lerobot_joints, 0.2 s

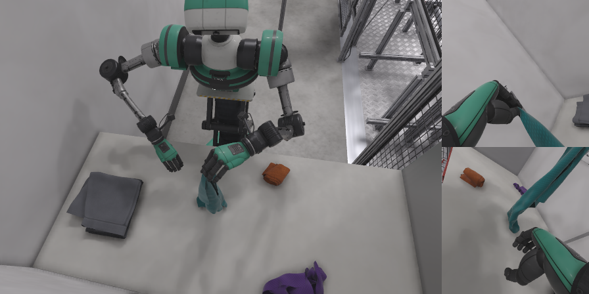R joints 53 70 -65 123 72 -45 0, 422 -156 954, 3 5 -100, 64 76 6, 49, tips 15 15 124, 21 79 125, 4 79 125, -12 79 122, -27 81 109. L joints 50 22 -13 104 67 -59 -15, 578 65 1271, 48 -57 -66, -44 50 -75, 0, tips 15 -45 124, 22 -52 126, 4 -46 123, -13 -47 122, -28 -49 109. Torso joints 323. Base. Camera 855 219 1950, -47 -16 -87, -20 98 -8
{"right_j1.pos": 53.5, "right_j2.pos": 70.3, "right_j3.pos": -65.5, "right_j4.pos": 122.6, "right_j5.pos": 72.5, "right_j6.pos": -45.5, "right_j7.pos": 0.2, "right_grip.pos": 51, "right_thumb_x.pos": 15.0, "right_thumb_y.pos": 15.2, "right_thumb_z.pos": 124.3, "right_index_x.pos": 20.6, "right_index_y.pos": 78.6, "right_index_z.pos": 125.1, "right_middle_x.pos": 4.0, "right_middle_y.pos": 78.9, "right_middle_z.pos": 125.4, "right_ring_x.pos": -12.3, "right_ring_y.pos": 78.6, "right_ring_z.pos": 121.6, "right_little_x.pos": -27.4, "right_little_y.pos": 80.9, "right_little_z.pos": 109.2, "left_j1.pos": 49.9, "left_j2.pos": 22.5, "left_j3.pos": -13.4, "left_j4.pos": 103.5, "left_j5.pos": 67.3, "left_j6.pos": -58.5, "left_j7.pos": -14.8, "left_grip.pos": 0, "left_thumb_x.pos": 14.6, "left_thumb_y.pos": -44.9, "left_thumb_z.pos": 123.8, "left_index_x.pos": 21.7, "left_index_y.pos": -51.6, "left_index_z.pos": 126.1, "left_middle_x.pos": 4.2, "left_middle_y.pos": -45.6, "left_middle_z.pos": 123.0, "left_ring_x.pos": -12.9, "left_ring_y.pos": -47.3, "left_ring_z.pos": 121.8, "left_little_x.pos": -27.9, "left_little_y.pos": -49.2, "left_little_z.pos": 109.0, "t1.pos": 323.0, "forward.pos": 0.0, "left.pos": 0.0, "turn_left.pos": 0.0}

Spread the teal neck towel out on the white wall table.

{"right_j1.pos": 53.5, "right_j2.pos": 70.3, "right_j3.pos": -65.5, "right_j4.pos": 122.6, "right_j5.pos": 72.5, "right_j6.pos": -45.5, "right_j7.pos": 0.2, "right_grip.pos": 50, "right_thumb_x.pos": 14.8, "right_thumb_y.pos": 14.7, "right_thumb_z.pos": 124.4, "right_index_x.pos": 20.6, "right_index_y.pos": 78.8, "right_index_z.pos": 125.2, "right_middle_x.pos": 3.9, "right_middle_y.pos": 78.9, "right_middle_z.pos": 125.5, "right_ring_x.pos": -12.3, "right_ring_y.pos": 78.7, "right_ring_z.pos": 121.6, "right_little_x.pos": -27.1, "right_little_y.pos": 80.4, "right_little_z.pos": 109.1, "left_j1.pos": 48.5, "left_j2.pos": 23.7, "left_j3.pos": -12.3, "left_j4.pos": 100.5, "left_j5.pos": 71.1, "left_j6.pos": -58.5, "left_j7.pos": -20.2, "left_grip.pos": 0, "left_thumb_x.pos": 20.7, "left_thumb_y.pos": -81.9, "left_thumb_z.pos": 101.6, "left_index_x.pos": 18.5, "left_index_y.pos": -27.0, "left_index_z.pos": 114.1, "left_middle_x.pos": 4.9, "left_middle_y.pos": -40.0, "left_middle_z.pos": 119.8, "left_ring_x.pos": -12.9, "left_ring_y.pos": -47.8, "left_ring_z.pos": 121.9, "left_little_x.pos": -27.8, "left_little_y.pos": -49.9, "left_little_z.pos": 109.0, "t1.pos": 323.0, "forward.pos": 0.0, "left.pos": 0.0, "turn_left.pos": 0.0}
